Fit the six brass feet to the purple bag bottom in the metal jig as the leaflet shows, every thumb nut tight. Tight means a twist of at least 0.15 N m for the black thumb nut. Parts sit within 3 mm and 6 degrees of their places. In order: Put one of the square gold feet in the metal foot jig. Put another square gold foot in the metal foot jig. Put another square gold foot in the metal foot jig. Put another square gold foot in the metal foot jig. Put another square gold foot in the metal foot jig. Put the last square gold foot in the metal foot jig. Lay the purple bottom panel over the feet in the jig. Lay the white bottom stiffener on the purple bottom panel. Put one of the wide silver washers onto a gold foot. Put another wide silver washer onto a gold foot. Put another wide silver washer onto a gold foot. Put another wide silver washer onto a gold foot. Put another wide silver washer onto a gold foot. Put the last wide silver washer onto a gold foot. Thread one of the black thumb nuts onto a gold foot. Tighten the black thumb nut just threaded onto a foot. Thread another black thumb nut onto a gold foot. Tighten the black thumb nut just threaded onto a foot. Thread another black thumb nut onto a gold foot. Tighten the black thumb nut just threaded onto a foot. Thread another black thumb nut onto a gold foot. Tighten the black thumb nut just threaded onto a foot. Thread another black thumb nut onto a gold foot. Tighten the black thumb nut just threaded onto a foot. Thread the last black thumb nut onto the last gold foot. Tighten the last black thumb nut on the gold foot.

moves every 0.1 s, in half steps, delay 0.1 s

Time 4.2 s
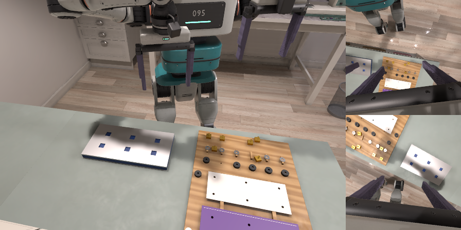C542 R497590385500600500401500485128e426534407 L569569393500600500599500515128e624514442

hold
B500500497
B501500487
B501500475
B502500463
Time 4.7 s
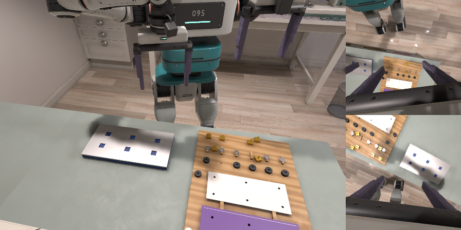C542 R494590385500600500401500488128e424534409 L566569392500600500599500513128e623514441

R498500500 L498500500 B503500452
R498500500 B503500443
L498500500 B503500436
R498500502 B503500431
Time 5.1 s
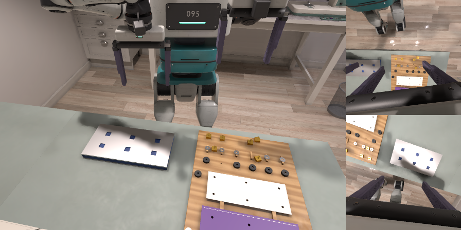C542 R477591389500600500400500503128e413534422 L550569384500600500600500497128e615514425

L498500500 B504499427
B504499425
B504500426
B503500430
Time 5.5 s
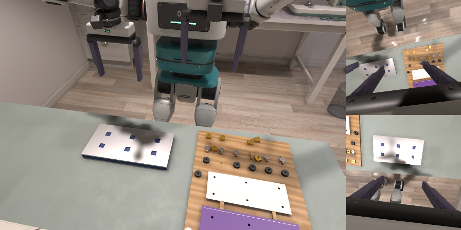C542 R455591400500600500403500526128e400534447 L524569379500600500597500474128e597514404

B503500435
B503500442
B503500450
L502500500 B502500460
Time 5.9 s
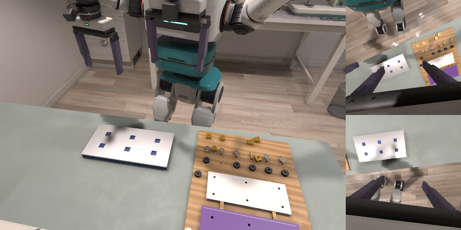C542 R437591415500600500411500546128e393534475 L500569379500600500589500455128e574514387

B501500472
R502500498 B501500484
L502500498
R502500498 L502500498
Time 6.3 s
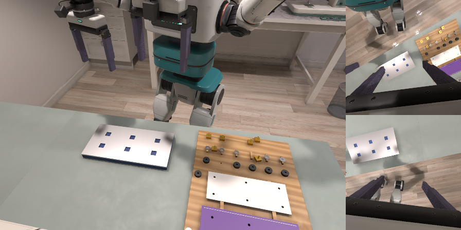C542 R433591419500600500414500551128e392534482 L494569380500600500586500449128e568514383

hold
hold
hold
hold
hold
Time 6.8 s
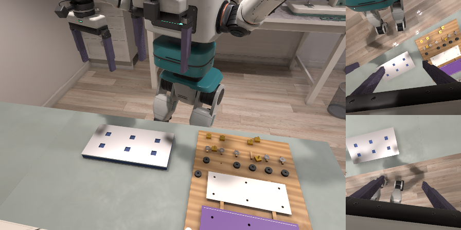C542 R433591419500600500414500551128e392534481 L494569380500600500586500450128e568514383

R492500515 L508512499500498500500
R484500532 L518526498500496500500
R473500553 L531544498500494500500
R464500572 L541560497500492500500
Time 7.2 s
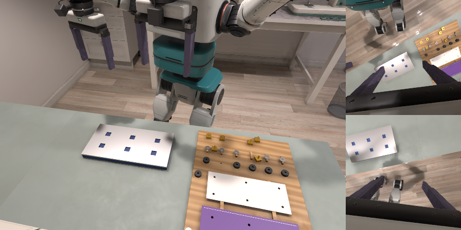C542 R431591424500600500414500551128e391535485 L497573380500600500587500451128e571515383

R458500585 L551572497500490500500
R453500593 L555578495500490500460e557532493
R453500593 L555578495500490500460e555532497
R453500593 L555578495500488500460e553538497
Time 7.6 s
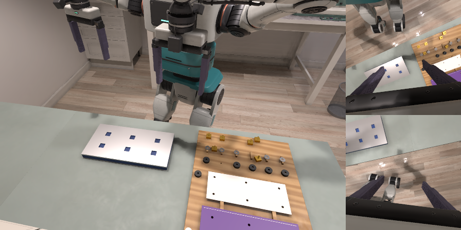C542 R420591446500600499414501551128e386542511 L510592379499600499591500459128e585524380

R456500587 L557580495502488498500e553540499
R462500578 L557580495502490498460
R470500557 L555578495500490500460
R481500536 L555578495500488500460
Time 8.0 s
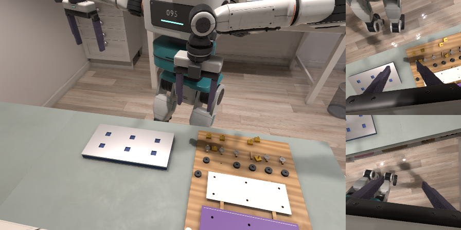C542 R412591461500600499414501551128e387548526 L521608378500600500594500466080e594531380

R492500517 L555580495500488500460
L551578497498490500480
L541568497498492500500e529526512
R498500500 L529558498500494498500e518528504
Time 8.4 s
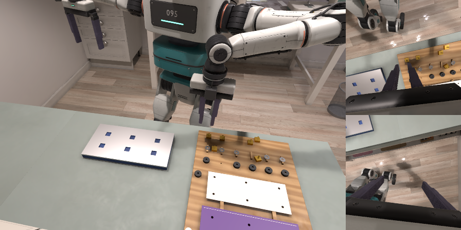C542 R411591464500600500414500551128e388550531 L533627377499600500597501475028e607543383

L514542498500496498500e512528500
L506530499500498500500e504520499
hold
L500502500
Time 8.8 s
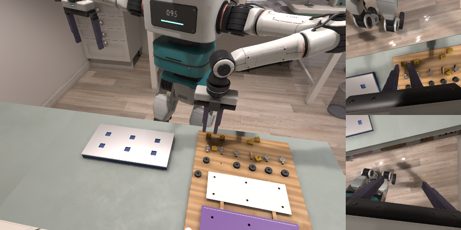C542 R410591464500600500414500551128e388550531 L535634377500600500597500476028e608548382

hold
hold
L500510500500496500500
L500520500500492500500
L500526500500494500500
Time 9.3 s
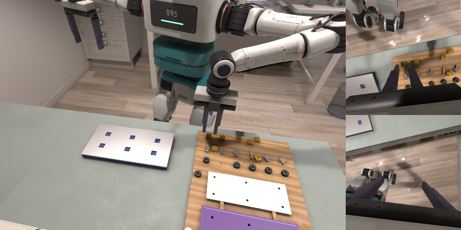C542 R410591465500600500414500551128e388550531 L535635377500600500597500478028e608548382

L498528500
L500524500
L500516500
hold
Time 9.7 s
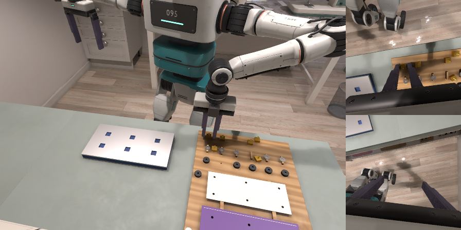C542 R410591464500600500414500551128e388550531 L535640377500600500598500480028e607550381

hold
L500500500500498500472
hold
hold
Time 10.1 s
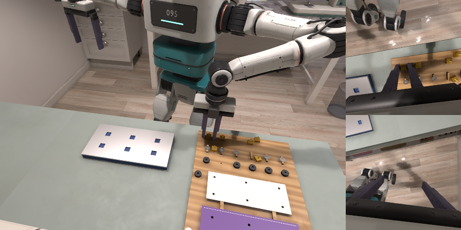C542 R410591464500600500414500551128e388550531 L535641377500600500598500481028e606550381

hold
hold
hold
hold
hold
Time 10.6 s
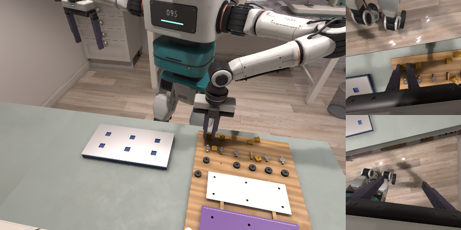C542 R410591464500600500414500551128e388550531 L535641376500600500598500481017e606550381

L500496500
L500482500
L496466499
L474450501
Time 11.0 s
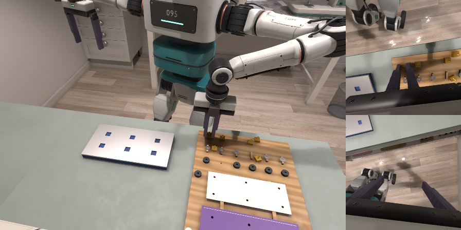C542 R410591464500600500414500551128e388550531 L535639377500600500598500481017e607550381

L447444501
L419460499e420462465
L401482499e396464462
L393494500e394480466
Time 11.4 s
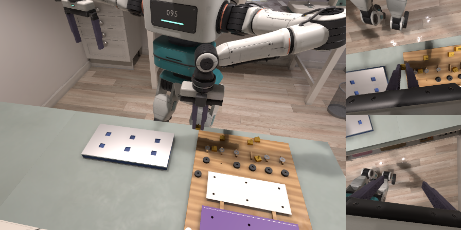C542 R410591465500600500414500551128e388550531 L518629377501600500598499481017e590542375

L393498502e394492474
L393500502e395496482
L391500502500498502500e396500490
L391500500e397502499
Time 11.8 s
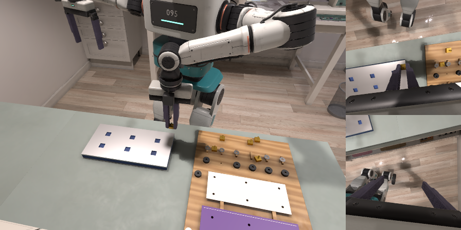C542 R410591464500600500414500551128e388550531 L497628377501600501598499481017e572540371

L393500500
L393500500
L393502498
L393500498
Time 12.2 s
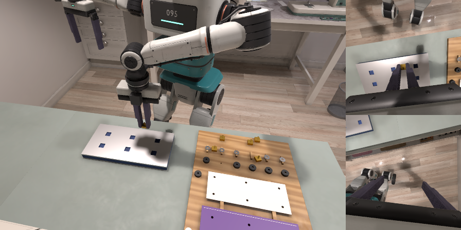C542 R410591464500600500414500551128e388550531 L470628378501600501598499482017e542543374

L393500498
L393506498498498502500
L399514499
L424526498
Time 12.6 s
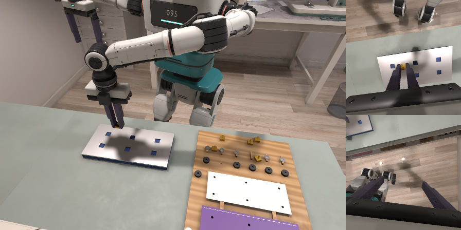C542 R410591464500600500414500551128e388550531 L450629378501600501599499483017e525548380

L454536496
L479536493
L495528495
L501514496
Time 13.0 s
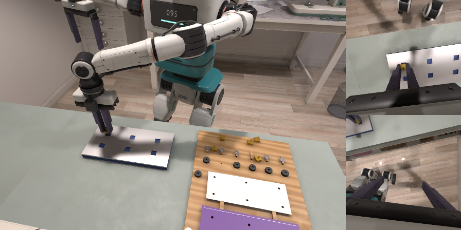C542 R410591464500600500414500551128e388550531 L440637378500600500599500483017e513556389

hold
hold
hold
L502504500
L504506503
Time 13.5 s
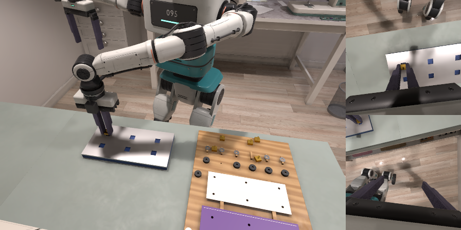C542 R410591464500600500414500551128e388550531 L440637378500600500599500483017e513556388

L502506502
L500506500
L500508500
L500508500
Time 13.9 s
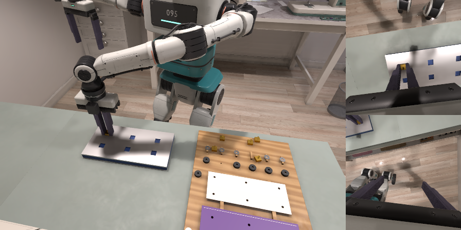C542 R410591465500600500414500551128e388550531 L441639378500600500599500483017e514557388

hold
hold
L500500500500500500511
hold
hold
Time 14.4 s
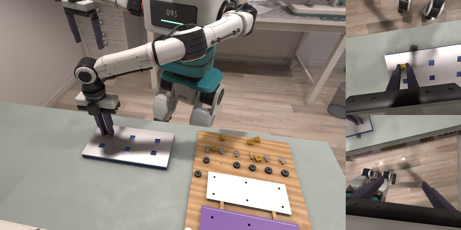C542 R410591465500600500414500551128e388550531 L441640378500600500599500483017e514557388

hold
L500498500
L500484500
L504466499500496500500
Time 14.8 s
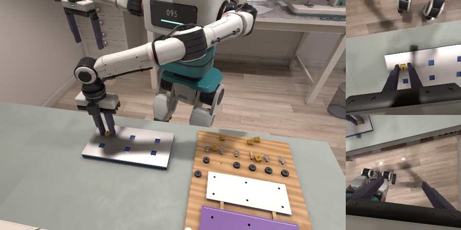C542 R410591464500600500414500551128e388550531 L441638378500600500599500483028e514556388

L529454496500480500500
L556450491500464500500e562448462
L582464487500456500500e581446454
L599484485500452500500
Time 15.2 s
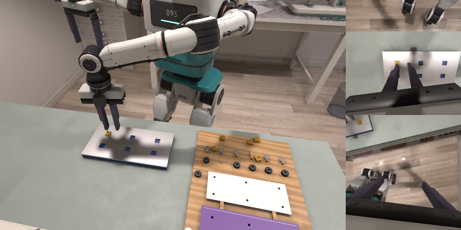C542 R410591464500600500414500551128e388550531 L449629377499600499600501502028e521549383

L605496484502450498500
L607500484502450498500
L607502484500450498500
L607502484502450498500
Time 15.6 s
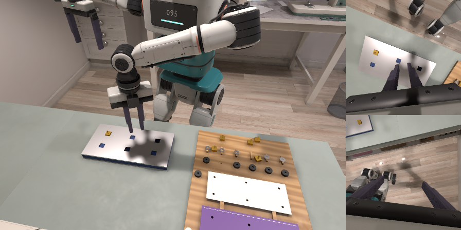C542 R410591464500600500414500551128e388550531 L472628373499600499592501539028e543542374

L605500484502452498500e598478493
L607500484500452498500
L607500484500450498500
L605500484502450498500
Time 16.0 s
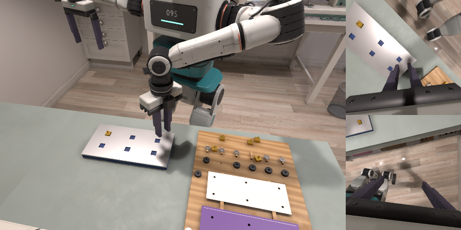C542 R410591465500600500414500551128e388550531 L496628369499600499571501570028e565537372

L605502482502452498500
L605502484500452498500
L605500486500452498500
L603502483500452498500e599532533
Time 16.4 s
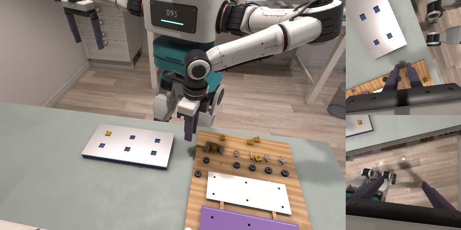C542 R410591464500600500414500551128e388550531 L522628365499600500536500593028e594540377

L591510486500458498500e584540533
L572518489500466498500e563540528
L541522491500480498500e530530514
L517524496
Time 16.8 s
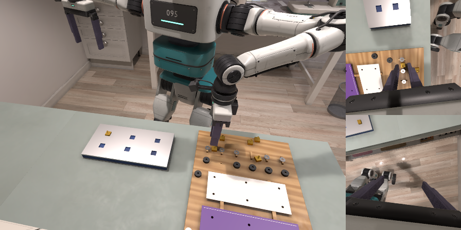C542 R410590465500600500414500551128e388550531 L538632362499600500510500599028e609548383

L504516499
L500506500
hold
hold
L498506498500504500500
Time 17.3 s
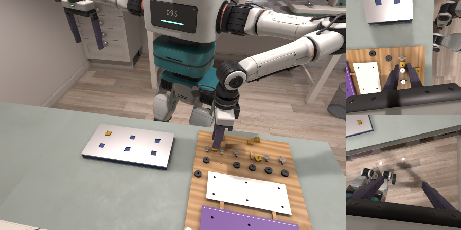C542 R410591465500600500414500551128e388550531 L539634362500600500510500599028e609549383

L498514498500508500500
L498524498500508500500
L500530498500506500500
L500526500
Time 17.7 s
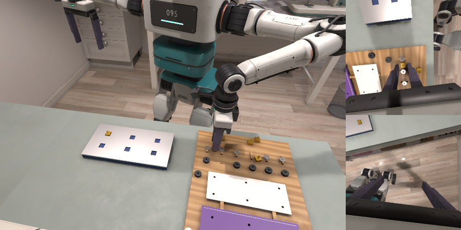C542 R410591465500600500414500551128e388550531 L538638362500600500515500599028e607550382

L500516500
L498506500
L500502500
hold
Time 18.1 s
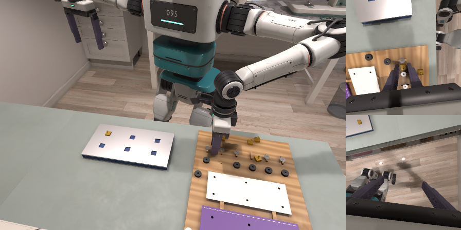C542 R410591464500600500414500551128e388550531 L538641362500600500516500599028e607551381

L500500500500500500472
hold
hold
hold
hold
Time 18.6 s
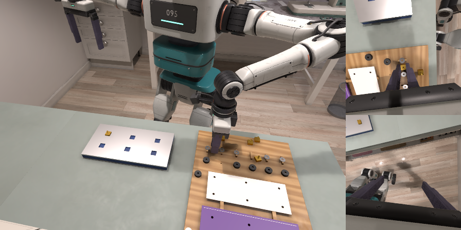C542 R410591464500600500414500551128e388550531 L538641361500600500516500599017e607551381

hold
L500498500
L500484500
L496468501
L478452501
L458444498
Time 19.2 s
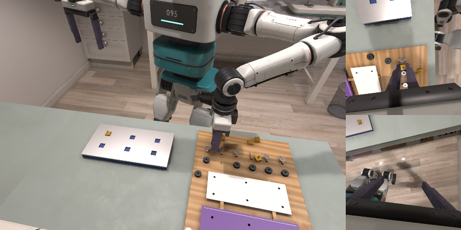C542 R410591464500600500414500551128e388550531 L537636362500600500516500599017e607549381

L430458497e439464472
L407478498
L400492497500502500500
L398498497
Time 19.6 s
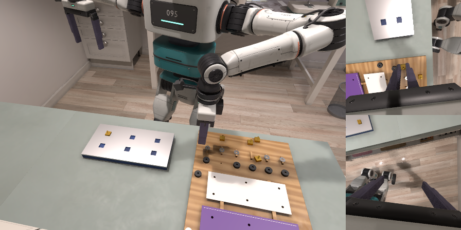C542 R410591465500600500414500551128e388550531 L523628361501600500516500599017e594543376

L398500497
L397502499
L397500499
L400500497e404502497
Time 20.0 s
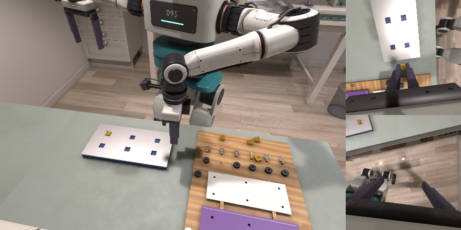C542 R410591464500600500414500551128e388550531 L497628361501600501517499599017e566543370

L400500497e402500505
L400502497
L402508497
L408514496
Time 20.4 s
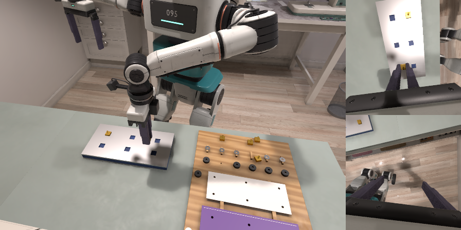C542 R410591465500600500414500551128e388550531 L478628361501600501517499599017e549544372

L432526497
L460536497
L484534496
L496524497
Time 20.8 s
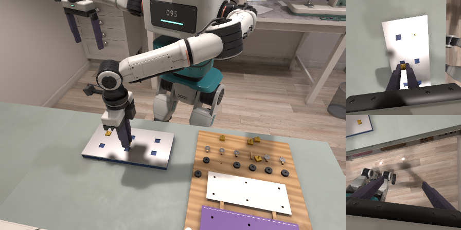C542 R410591465500600500414500551128e388550531 L462635361500600501517499599017e533551376

L500512500
L502504500
hold
hold
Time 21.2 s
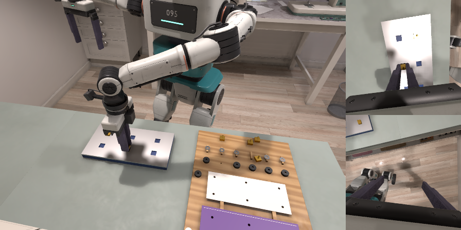C542 R410591464500600500414500551128e388550531 L462637360500600500517500599017e533552376

L500502498
L500506498
L500508500
L500508500
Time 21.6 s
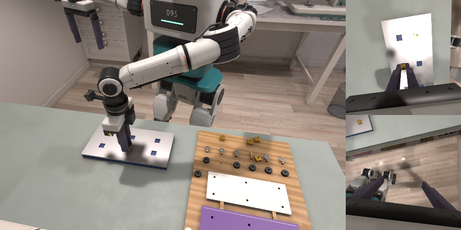C542 R410591465500600500414500551128e388550531 L462638360500600500517500599017e533552376

L500508500
L500508500
hold
hold
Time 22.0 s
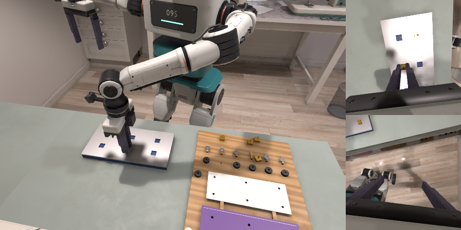C542 R410591465500600500414500551128e388550531 L462639360500600500517500599017e533553376

L500502500500500500511
hold
hold
hold
L500490500
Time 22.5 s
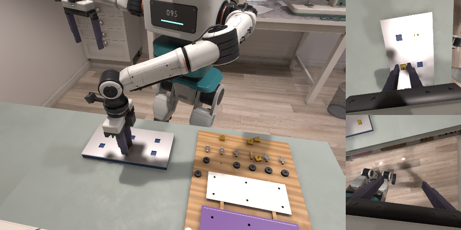C542 R410591464500600500414500551128e388550531 L462640360500600500517500599028e533553376

L500474500
L516460502
L543450508500502500500
L571456511
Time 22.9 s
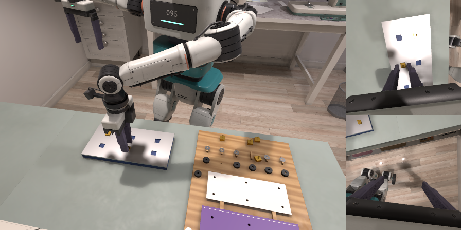C542 R410591465500600500414500551128e388550531 L463635360500600500517500599028e535550375

L591474514500502500500
L603492518
L607498518502502498500e598478493
L607500518e599484499
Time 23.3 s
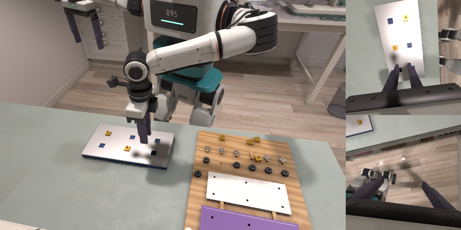C542 R410591464500600500414500551128e388550531 L485628364499600499519501598028e561542371

L607500518502502498500
L607502518500502498500
L607502518500502498500
L607500518502502498500
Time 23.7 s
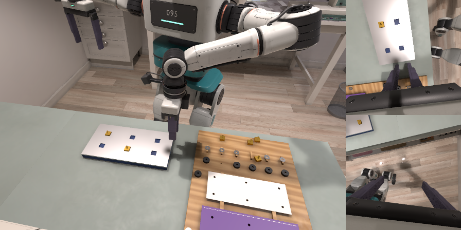C542 R410591464500600500414500551128e388550531 L505628367499600499520501598028e578541372

L607500516502502498500
L607502516500502498500
L607504518501502496500
L599508517502502498500
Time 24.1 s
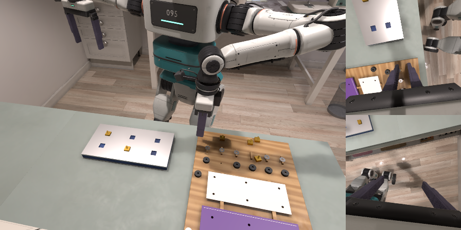C542 R410591464500600500414500551128e388550531 L529628371499600499521501598028e602545380

L583514513502502498500
L557520510
L528526504
L510522501
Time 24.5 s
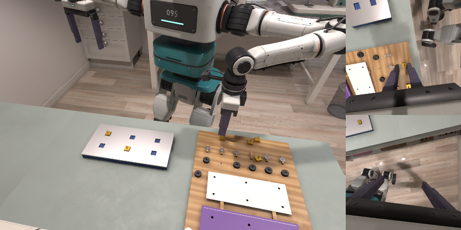C542 R410591465500600500414500551128e388550531 L547632374499600500523500597028e620553391

hold
hold
hold
L500510500500498500500
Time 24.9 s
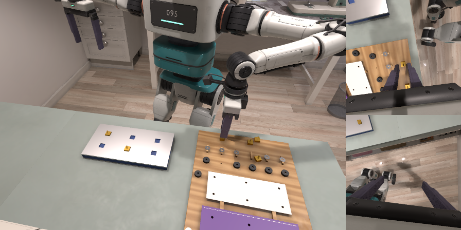C542 R410591465500600500414500551128e388550531 L548634374500600500523500597028e620554391

L498520500500494500500
L498526500
L500528500500498500500
L500522500
